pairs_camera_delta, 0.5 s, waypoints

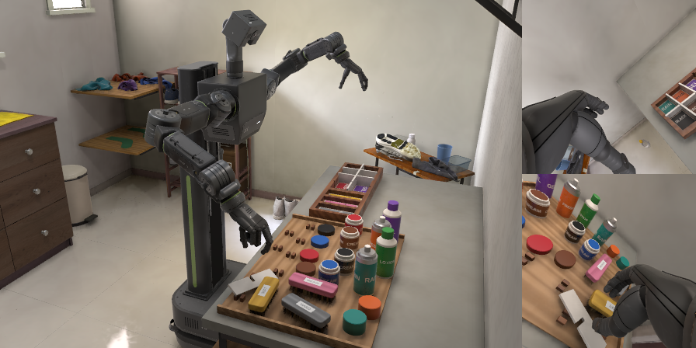R -15 183 1183, 0 93 37, 90 17 -41, 40, tips 12 13 104, 20 66 105, 6 66 105, -8 34 56, -18 33 50. L 379 -358 1937, 0 93 37, -92 -15 36, 81, tips 13 10 103, 18 -89 104, 3 -90 105, -11 -90 102, -24 -88 86. Base. Camera 734, 0 -93 -37

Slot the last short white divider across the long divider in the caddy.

R: position x=+0 y=+0 z=+0 rotation rx=-0.2 ry=+0.0 rz=+0.1 grip=+11 thumb thumb_x=+0 thumb_y=-18 thumb_z=+1 index index_x=-5 index_y=+18 index_z=+0 middle middle_x=-1 middle_y=-25 middle_z=-25 ring ring_x=+0 ring_y=+0 ring_z=+0 little little_x=+0 little_y=+0 little_z=+0 | L: position x=+0 y=+0 z=+0
